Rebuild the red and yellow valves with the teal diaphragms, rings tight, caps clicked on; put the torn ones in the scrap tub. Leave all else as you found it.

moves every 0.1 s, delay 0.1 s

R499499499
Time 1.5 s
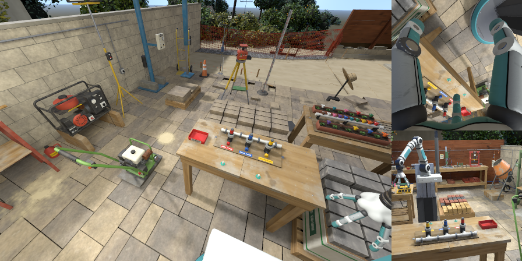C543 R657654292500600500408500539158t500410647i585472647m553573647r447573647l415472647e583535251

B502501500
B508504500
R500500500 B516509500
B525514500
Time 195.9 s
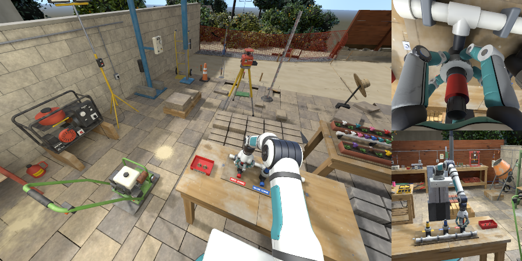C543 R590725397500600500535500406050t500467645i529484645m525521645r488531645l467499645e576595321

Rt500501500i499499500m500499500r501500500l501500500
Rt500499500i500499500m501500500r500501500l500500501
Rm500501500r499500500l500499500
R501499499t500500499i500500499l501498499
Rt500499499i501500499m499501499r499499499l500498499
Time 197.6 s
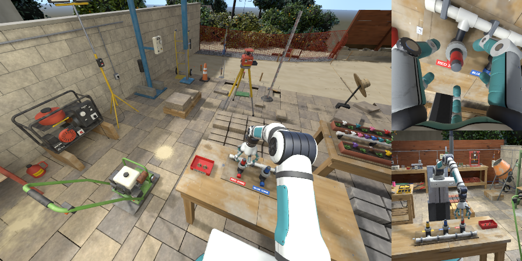C543 R590701396500600501555500416102t500440647i556482647m535548647r466547646l444482647e575580316

R489459474499489500500i503499500
R486466466500489500500
R484473461500488501500
R484479460499488501500
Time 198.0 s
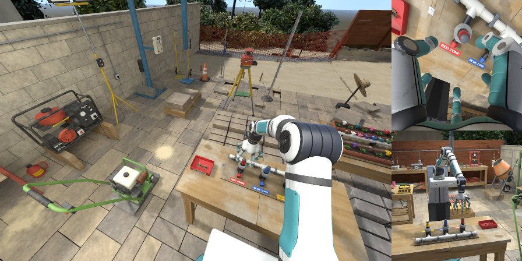C543 R585685385501600501569500427109t500437647i560480647m537551647r463551646l440481647e571563305

R487484466499488500500
R491489475500488500500
R494494485499491500500
R498498493
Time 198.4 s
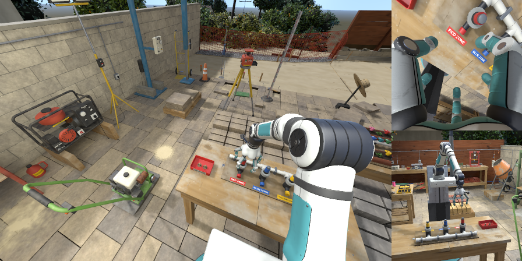C543 R580679373500600501580500441109t500437647i560480647m537551647r463551646l440481647e568552295

hold
hold
hold
hold
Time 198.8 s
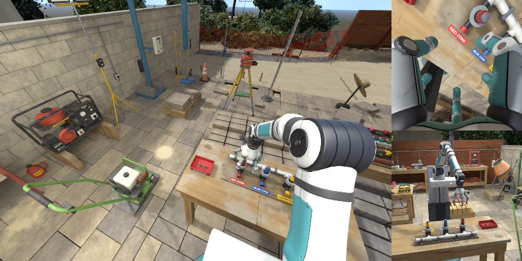C543 R580679372500600500581499442109t500437647i560480647m537551647r463551646l440481647e568551294

hold
hold
hold
hold
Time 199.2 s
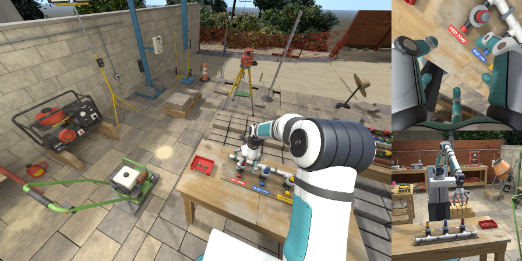C543 R580679372500600500581499442109t500437647i560480647m537551647r463551646l440481647e568551294

hold
hold
hold
hold
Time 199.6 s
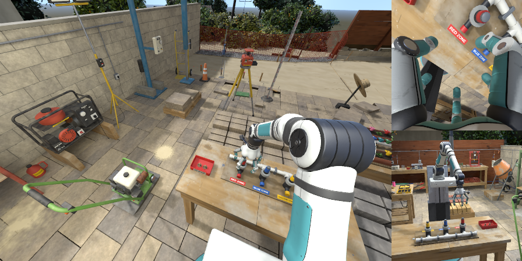C543 R580679372500600500581499442109t500437647i560480647m537551647r463551646l440481647e568551294

done
